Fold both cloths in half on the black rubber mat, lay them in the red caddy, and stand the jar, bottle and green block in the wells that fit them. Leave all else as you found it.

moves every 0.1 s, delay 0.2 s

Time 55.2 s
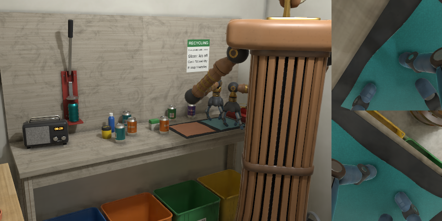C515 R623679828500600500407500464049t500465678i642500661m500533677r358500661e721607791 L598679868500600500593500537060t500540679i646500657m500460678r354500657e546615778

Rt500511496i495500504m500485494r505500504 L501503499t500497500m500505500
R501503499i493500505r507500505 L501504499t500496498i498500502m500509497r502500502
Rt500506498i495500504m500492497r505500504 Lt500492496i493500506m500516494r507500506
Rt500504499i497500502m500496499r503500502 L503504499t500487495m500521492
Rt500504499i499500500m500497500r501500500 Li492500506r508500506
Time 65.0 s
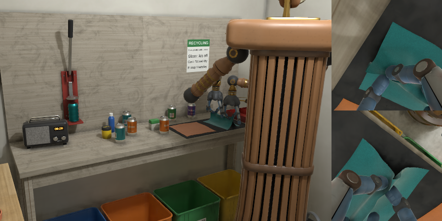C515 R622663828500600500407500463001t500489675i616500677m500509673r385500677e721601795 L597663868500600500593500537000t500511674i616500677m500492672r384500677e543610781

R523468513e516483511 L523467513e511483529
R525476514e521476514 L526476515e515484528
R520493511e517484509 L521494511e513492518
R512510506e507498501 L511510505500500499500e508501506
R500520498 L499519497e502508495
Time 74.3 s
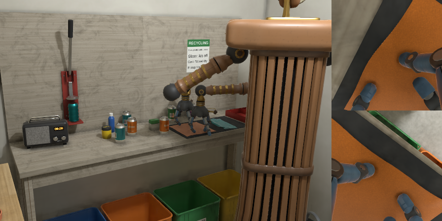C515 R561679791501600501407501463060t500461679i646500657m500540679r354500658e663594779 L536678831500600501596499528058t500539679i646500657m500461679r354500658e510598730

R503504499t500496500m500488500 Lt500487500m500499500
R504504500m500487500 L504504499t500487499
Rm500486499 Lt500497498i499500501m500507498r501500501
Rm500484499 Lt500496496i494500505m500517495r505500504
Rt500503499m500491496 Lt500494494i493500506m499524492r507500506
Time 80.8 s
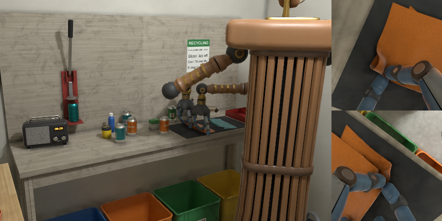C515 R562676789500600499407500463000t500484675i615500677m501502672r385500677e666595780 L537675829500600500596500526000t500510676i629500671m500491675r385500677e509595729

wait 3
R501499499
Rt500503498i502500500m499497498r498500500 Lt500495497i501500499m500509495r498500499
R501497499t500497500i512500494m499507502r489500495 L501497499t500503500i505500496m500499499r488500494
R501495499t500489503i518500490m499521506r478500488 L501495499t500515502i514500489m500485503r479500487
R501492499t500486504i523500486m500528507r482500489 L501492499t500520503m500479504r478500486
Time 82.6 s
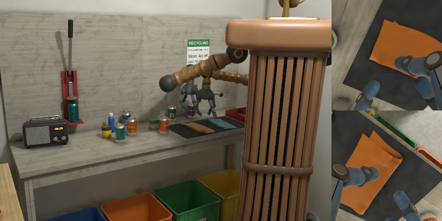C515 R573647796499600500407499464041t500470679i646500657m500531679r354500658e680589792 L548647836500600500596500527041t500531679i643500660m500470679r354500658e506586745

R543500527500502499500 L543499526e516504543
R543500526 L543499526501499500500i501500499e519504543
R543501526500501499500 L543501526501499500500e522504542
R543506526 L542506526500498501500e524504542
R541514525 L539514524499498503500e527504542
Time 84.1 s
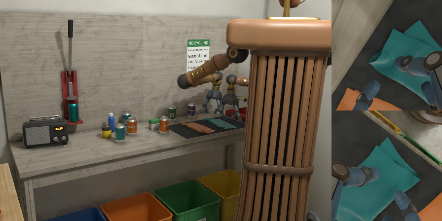C515 R618664825500600500407500463041t500470679i646500657m500531679r354500658e718601795 L591665865487599492592515536041t500531679i644500659m500470679r354500658e533592790

L501515499
L501517499
R500499498500499500500 L501516498
L501514498e503504500
R501499499500500500500 L501510499e502502501
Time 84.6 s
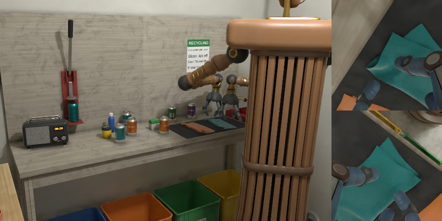C515 R619664826500600500407500463041t500470679i646500657m500531679r354500658e718601795 L591671865487599492592515536041t500531679i644500659m500470679r354500658e534594789

L501505499e502501501
L501501498500500499500
hold
hold
hold
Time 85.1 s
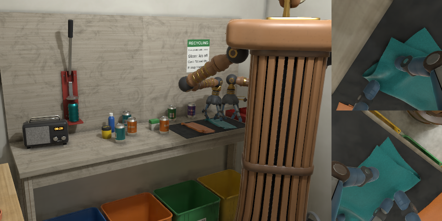C515 R618664826500600500407500463041t500470679i646500657m500531679r354500658e718601795 L591676865488599492592514536041t500531679i644500659m500470679r354500658e535596788

hold
L501500499
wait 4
L500499499
hold
hold
hold
L501499498
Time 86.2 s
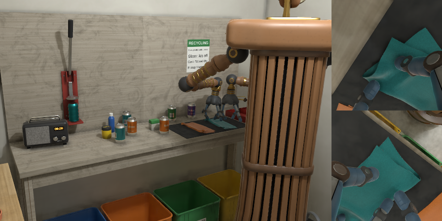C515 R618664826500600500407500463041t500470679i646500657m500531679r354500658e718601795 L591676865488599492592514536041t500531679i644500659m500470679r354500658e535596788

L501500498
L501501499
hold
L501500499
L500501498
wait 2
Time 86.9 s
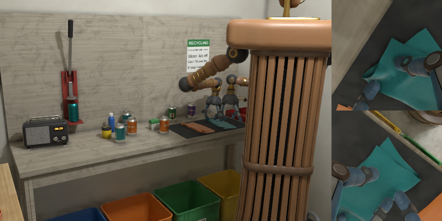C515 R618664826500600500407500463041t500470679i646500657m500531679r354500658e718601795 L591677865488599492592514536041t500530679i644500659m500470679r354500658e535597788

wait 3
Lt500501500
hold
hold
L501501499
hold
hold
R505499500 L505500499
R510499501 L510500500
R513499502 L514500500t500502501
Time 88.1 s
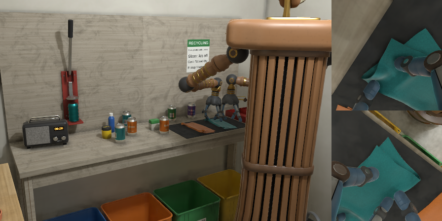C515 R619664826500600500407500463041t500470679i646500657m500531679r354500658e719601795 L591677865488599492592514536041t500530678i644500659m500470679r354500658e536597788

R512499502 L514500500t500503502
R512500502 L513499500
R511500502 L512497500t500504502
L507488500t500504502e503494508
R500499498 L501478499e496490505
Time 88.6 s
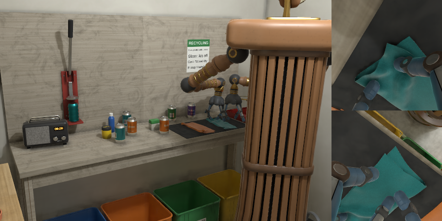C515 R625664828499600500407500463041t500470679i646500657m500531679r354500658e724602794 L598677865488599492592514536041t500530679i644500659m500470679r354500658e539598791

R488499492501502499500 L491476495502501497500t500499500e486493493
R477500487501504498500 L484481491503503494500t500498499
R470501483501504498500e469494502 L478487490504504493500
R469501483501504498500 L478492489504504492500
R473501485501504498500 L481494490504503493500
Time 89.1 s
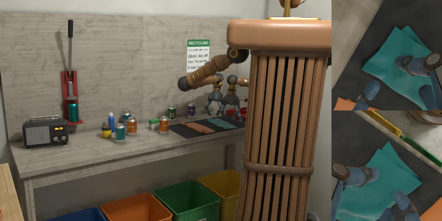C515 R619665824502600501406502466041t500470679i646500657m500531679r354500658e719602795 L594668864493600496594508533042t500531679i644500659m500470679r354500658e533595787

R478501488501503499500 L486496492503503494500
R489500493 L493497496
hold
hold
hold
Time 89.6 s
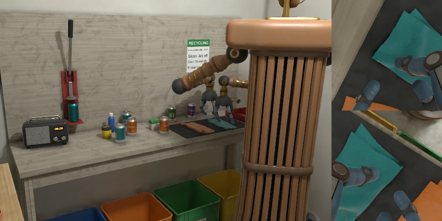C515 R607666819504600502404505471041t500470679i646500657m500531679r354500658e706600794 L586666860503600502596496528041t500531679i644500659m500469679r354500658e524597774

R500499499 L500499498501500500500
hold
R498505497501502500500 L501505498500502500500
R496516495501506500500 L504515499500505499500e503502502
R495522495500506500500 L505520499500506499500e504504501
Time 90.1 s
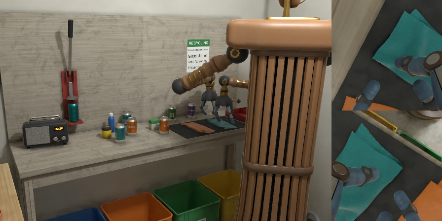C515 R606666819504600502404504472041t500470679i646500657m500531679r354500658e705600794 L586667860503600502596496527041t500531679i644500659m500469679r354500658e524597773

R497520496500504500500 L502519499e504506500
R499516498 L502517499501501500500e504507499
R500514498 L501514499501501500500
R501509498 L501508499
L500503498
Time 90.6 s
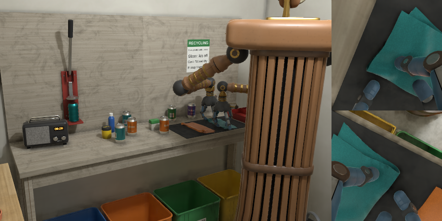C515 R605677818505600502402505479041t500470679i646500657m500531679r354500658e703604791 L587677861505600502598495521041t500531679i644500659m500469679r354500658e526600772

R501500499
hold
hold
R502500499t500505500m500495500 L503500499t500494500m500505501
R504501500t500511500m500489500 L504500500t500488500m500510501
R505501500t500511500m500488500 L505501500t500488500m500512500
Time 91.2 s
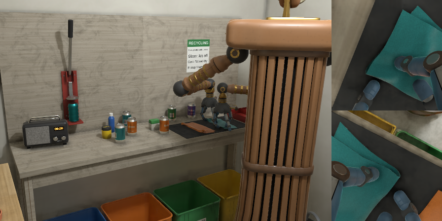C515 R605678817505600502402505479041t500470679i646500657m500530679r354500658e703605790 L587678860505600502598495521041t500531679i644500659m500470678r354500658e526601772

R505502500t500505500m500494500 L505503500t500498499m500505498
R505502500t500504498i498500502m500493497r501500501 L506503500t500495498i501500499m500509496r501500501
R506502501t500508496i494500505m500487493r504500504 L506502500t500491495i497500502m500515493r505500504
R506501501t500512494i493500506m500481490r508500507 L506501500t500486494i493500506m500519491r509500507
R504499500i492500506r509500507 L505499499t500490495i491500507r508500507
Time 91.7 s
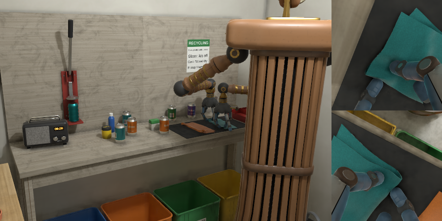C515 R606679818504600502402504479019t500482678i646500658m500520678r354500658e705605790 L588679861504600502598496521019t500518678i644500660m500480677r354500658e527601773

R503499499i492500506m500492496r508500507 L504498499i493500505m500508496r508500506
R504499499i492500506r508500506 L503498499i494500504r508500506
Ri492500505r508500505 L502499499i494500504r508500506
Ri492500505r508500505 Li494500504m500507496r508500505
Ri492500505m500494497r507500504 Li494500504r507500504
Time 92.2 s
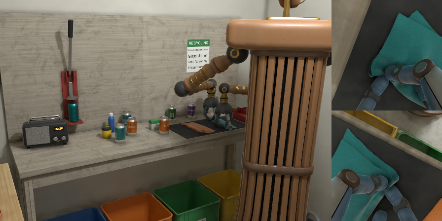C515 R608679818504600502402505479001t500488675i634500667m500509673r366500668e706606790 L590679861505600502598495521000t500510674i631500669m500490673r367500668e528602774

Ri492500505r508500504 Lr503500502
Ri491500505r507500504 Li498500501r504500502
R501498499r507500503 L501497499r504500502
R503491500500500501500t500505498r506500503 L502490500500500501500r502500501
R504483501499500502500i497500501 L504483501499500502500i499500501r503500501e500490511
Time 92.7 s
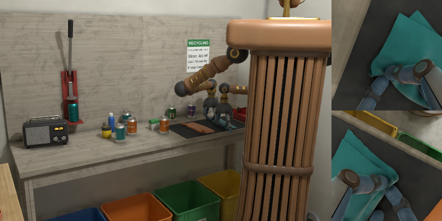C515 R608679818505600502402505479001t500488675i621500675m500509673r378500674e706606790 L590679861505600502598495521000t500510674i625500674m500490673r375500673e528602774

R505479501499500502500i497500501r503500501 L505479502499500502500i498500501r503500501e500488514
R505479501499500502500t500505497i497500501m500493496r502500501 L506478502499500502500i499500500e501489513
R505479501499500502500 L505478501499500502500i502500499r504500502e502490513
R505480501499500502500 L504480501499500502500i499500500r504500502e502491512
R503488500 L503488500
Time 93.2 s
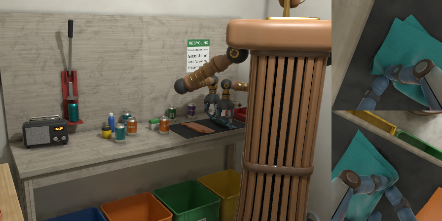C515 R610671819501600501402502479001t500489675i616500677m500509673r384500677e709604792 L592671862502600501598498521000t500510674i623500675m500491673r380500675e528597778

R501496499 Li500500499
L500499499i498500501
Li496500502r501500500
hold
hold
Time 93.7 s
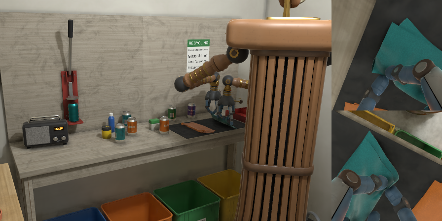C515 R610666820500600500402500479001t500489675i616500677m500509673r384500677e711603793 L593666863500600500598500521000t500510674i623500674m500491673r384500677e528595781

Li498500501
hold
hold
Li499500500
hold
Li499500500
Li499500500
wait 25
R506485501500502500500 L506484501500502500500
R511470503500504500500e506489509 L511469503500503500500
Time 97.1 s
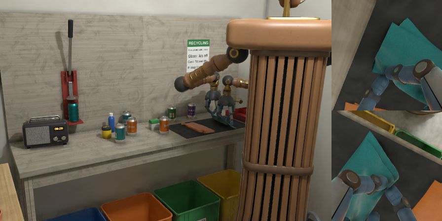C515 R611666820500600500402500479001t500489675i616500677m500509673r384500677e711603793 L593666863500600500598500521000t500510674i616500677m500491673r385500677e528595781

R514461504500505500500e508486511 L515461504500504500500e502481520
R516459505500505500500e510479515 L517460504500505501500e504479522
R519460508500504500500e517464523 L519459507500505501500e508480524
R524462512500503499500e523458525 L523462511500504500500e513481527
R532470517499502499500e529460521 L530471516e520484531
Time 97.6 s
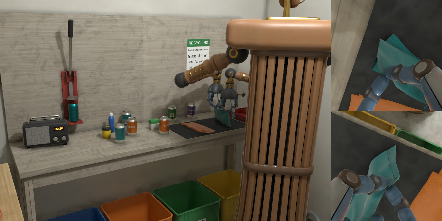C515 R617648822499600501401499486001t500489675i616500677m500509673r384500677e719593800 L599648865499600500599501514000t500510674i616500677m500491673r385500677e529586790

R539478521e533472513 L536479520e527487534
R544487525499499500500e535486505 L540487523499499500500e533490534
R546494527499498500500e534493499 L542493525500498500500e536492532
R546497528499497500500e533495497 L542497525501497500500e538493530
R546498527500497500500e531495497 L541498525501497500500e539492528
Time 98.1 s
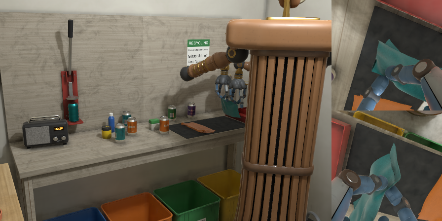C515 R636636834500600500401500487001t500489675i616500677m500509673r384500677e738581805 L617636877500600499599501513000t500510674i616500677m500491673r385500677e544579808

R546498527500498499500e530495496 L541498525501498500500e541492527
R546498528500498499500e528494496 L542498525501497500500e543490524
R546498528500497500500e527493495 L542498525501497499500
R546498527501497500500 L542497526502497499500
R546498527501498499500 L541498525502497500500
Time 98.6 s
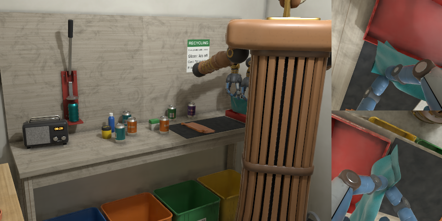C515 R662636850500600500402500482001t500489675i616500677m500509673r384500677e755578803 L640636891499600498598501518000t500510674i616500677m500491673r385500677e567573822

R545498527500498499500 L541499525502498500500
R542503526500497500500 L539503524502498500500
R537510522 L534509521502498500500e549491510
R525519514501499500500 L522520513e535499504
R511527506 L509528505502499500500e522508500
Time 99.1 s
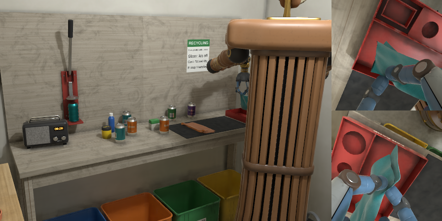C515 R686637866500600499403500477001t500489675i616500677m500509673r384500677e767576799 L663636905500600499597501523000t500510674i616500677m500491673r385500677e593568830

R502531500 L500531501e513513497
R498529498501500499500 L496531499e509514496
R494528495 L492529495e501515495
R489526493501499500500 L489527492500499499500e496515495
R485523489 L484523490
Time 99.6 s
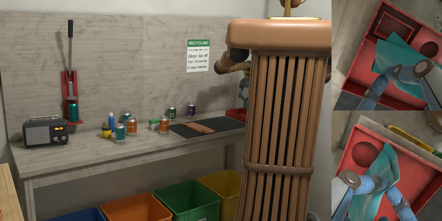C515 R690652868500600500403500476001t500489675i616500677m500509673r384500677e766583796 L667652908499600500597501524000t500510674i616500677m500491673r385500677e598574828

R482520487500499500500e488509500 L481520488501499500500
R480518487500498500500e485511500 L480519486501498500500
R479517487e484516497 L480518486500498500500
R480517486500498500500 L480516487
R481513487501498500500 L481513487499498500500
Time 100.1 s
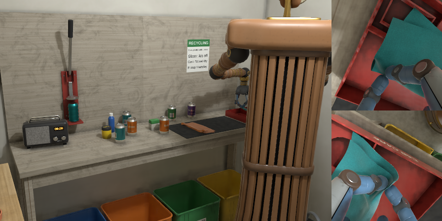C515 R681664863500600500404500474001t500489675i616500677m500509673r384500677e760590795 L657665903500600500596500527000t500510674i616500677m500491673r385500677e587583824

R482510488501498500500 L482510487
R483508488500498500500 L482507488500498500500
R483506488500498501500 L483506489500497500500
R485505489500498501500 L485504490
R492502493 L492502493
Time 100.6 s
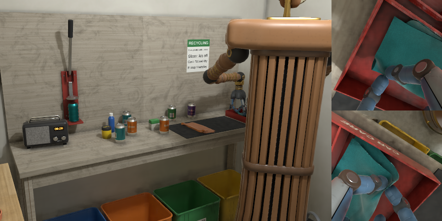C515 R672671857501600500404501471001t500489675i616500677m500509673r384500677e755593795 L648671897500600500596500530000t500510674i616500677m500491673r385500677e578588819

hold
L501499498
hold
hold
hold
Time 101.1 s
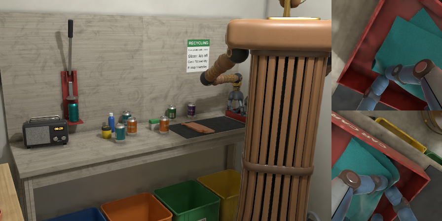C515 R667672854500600500405500469001t500489675i616500677m500509673r384500677e753595794 L644672894500600500595500531000t500510674i616500677m500491673r385500677e574590817

hold
hold
L501499499
hold
hold
hold
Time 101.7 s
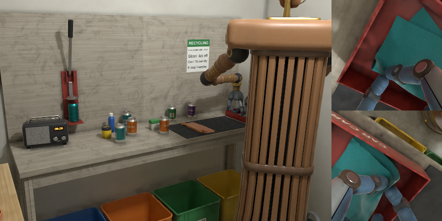C515 R667672854500600500405500469001t500489675i616500677m500509673r384500677e753595794 L643672894500600500595500531000t500510674i616500677m500491673r385500677e574590817

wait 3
R501498499t500504498i501500499m500494497r499500499 L501498498t500497498i501500499m500505497r498500499
R501496499t500496500i512500494m500503500r488500494 L501496499t500505501i512500494m500497501r488500494
R500492499t500486503i517500491m500515504r476500485 L500492499t500515503i517500491m500485504r480500488e502494504
R500487498t500481503i523500486m500521505r478500486 L500486498t500520505i523500486m500479506r475500484e500491505
R500473498t500485503i519500487m500519505r484500489 L500472498r484500489e498488506
R498461497i514500489r490500492 L498460497500499500500i514500489r489500492e494485506
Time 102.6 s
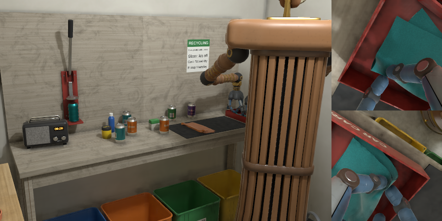C515 R667670855500600500405500469016t500480677i628500671m500516675r369500669e753594795 L643670895500600500595500531016t500520676i628500671m500484675r371500670e573588817

R487460489r493500494 L486459490t500502500r493500495e482488499
R473467481500500499500 L472467481500500500500m500498500e470494491
R462480475 L461479475e462499483
R456490472 L456490471
R455496471e468499507 L454497470
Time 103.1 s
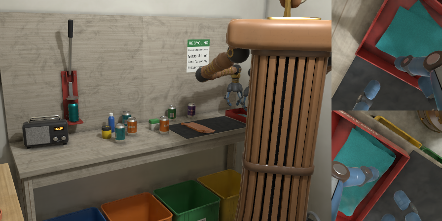C515 R659652849500600501405500469042t500469679i645500658m500531679r355500658e749588800 L635652889500600501595500532041t500531679i645500658m500470679r354500658e558584813

R457498471500500500500e467500506 L454498470499500500500
R458497472e466500505 L456498470
R458497471 L456498469499501500500
R457497471500500500500 L455497470e467503466
R457497471 L455497470e469501466
